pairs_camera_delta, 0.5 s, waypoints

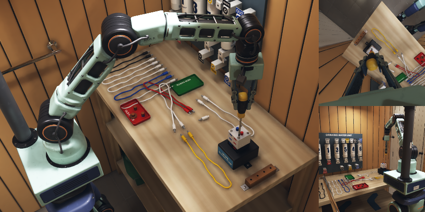R 268 -10 1218, 9 71 70, -99 2 11, 28. Base. Camera 2037, -9 -71 -70

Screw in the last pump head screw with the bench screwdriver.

position x=+1 y=+7 z=+8 rotation rx=-3.5 ry=-27.2 rz=-27.0 grip=-28 | base forward=+0 left=+0 turn_left=+0.0
